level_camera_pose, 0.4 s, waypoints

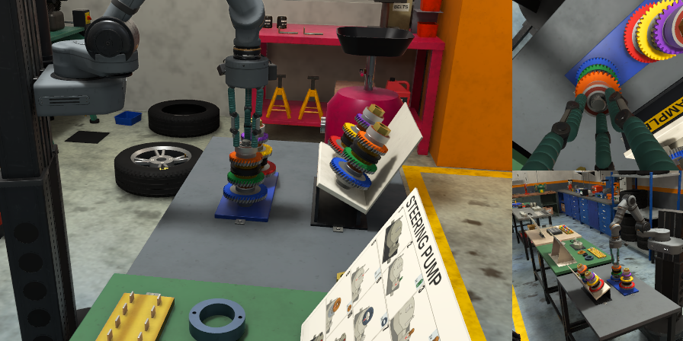R -14 437 1276, 1 100 -1, 11 0 99, 34. Base. Camera 583, 1 38 93, 100 -2 0
R496609569501600499511500599034 B500500500

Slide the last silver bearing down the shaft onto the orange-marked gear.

R496610569500600500511500599034
